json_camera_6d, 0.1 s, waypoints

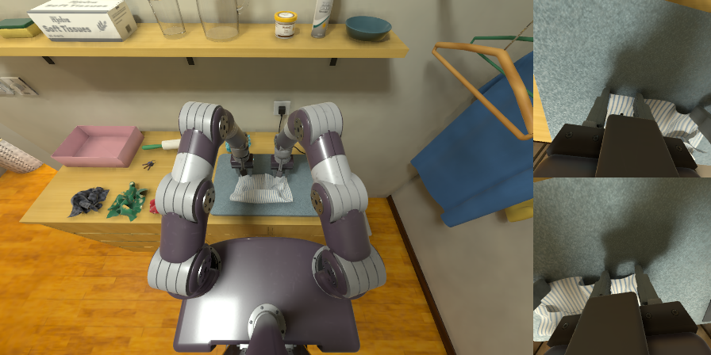R 67 -16 855, 0 54 84, 100 0 0, 44. L -105 -21 857, 1 53 85, 100 0 -1, 44. Base. Head 0 57. Camera 1641, 0 -54 -84
{"right": {"position": [0.067, -0.016, 0.855], "rotation": [0.000, -0.844, 0.536, 1.000, -0.002, -0.002], "gripper": 0.044}, "left": {"position": [-0.105, -0.021, 0.857], "rotation": [0.001, -0.846, 0.533, 1.000, -0.002, -0.005], "gripper": 0.044}, "base": [0.000, 0.000, 0.000], "head": [0.001, 1.000]}

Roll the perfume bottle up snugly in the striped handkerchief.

{"right": {"position": [0.066, -0.012, 0.860], "rotation": [-0.001, -0.842, 0.540, 1.000, -0.002, -0.001], "gripper": 0.044}, "left": {"position": [-0.105, -0.017, 0.863], "rotation": [0.014, -0.844, 0.537, 1.000, 0.009, -0.012], "gripper": 0.044}, "base": [0.000, -0.001, 0.000], "head": [0.003, 0.997]}
